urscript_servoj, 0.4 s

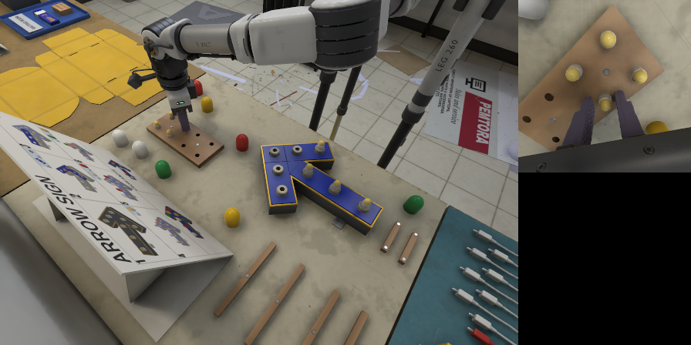R joints -13 97 107 99 85 72 -55, 669 -288 30, 0 0 -100, -48 -88 0, 27. Torso joints 646. Base. Camera 977 205 548, -48 -36 -80, -64 77 4
servoj([-0.2303, 1.6960, 1.8692, 1.7235, 1.4867, 1.2616, -0.9579])
rq_move(191)
set_torso([0.646])
set_base([0.000, 0.000, 0.0000])

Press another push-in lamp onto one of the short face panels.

servoj([-0.2301, 1.6960, 1.8689, 1.7242, 1.4868, 1.2613, -0.9587])
rq_move(234)
